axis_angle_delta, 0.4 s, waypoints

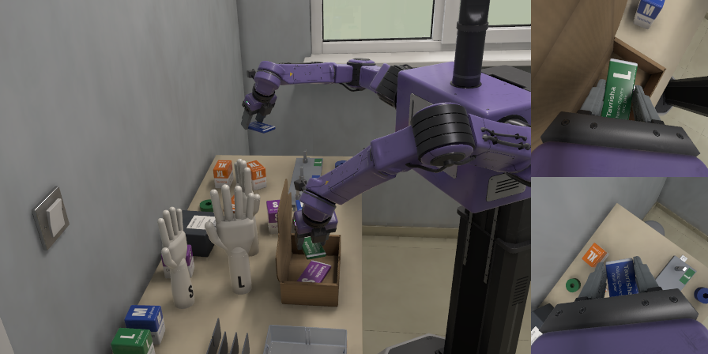R 392 -592 220, 16 -49 -86, -95 -32 1, 49. L 435 -38 113, -7 -48 -88, -99 15 0, 49. Base. Camera 875 992 896, -27 -84 -47, -94 34 -6

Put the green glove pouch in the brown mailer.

right position: 2.3 6.5 3.7; rotation: 0.09 0.03 1.00 14.8; gripper: 4.5
left position: -0.4 -0.1 -5.8; rotation: 0.49 -0.46 -0.74 0.3; gripper: 4.5
base: 0.0 0.0 0.0
